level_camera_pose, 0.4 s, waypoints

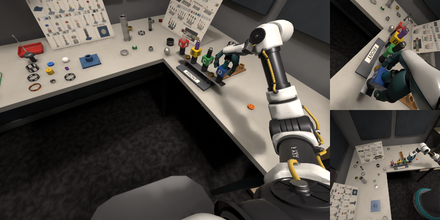R 285 400 530, -1 100 0, -60 0 80, 60, tips 15 9 124, 24 84 125, 6 85 125, -10 40 62, -22 40 57. Base. Head -18 48. Camera 542, 3 81 58, 100 -3 0
R571600382499600500440500580060t500500500i500500500m500500500r500500500l500500500 B500500500 E500500

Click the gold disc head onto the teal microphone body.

R572595383499600500440500580061r500500503l501499502
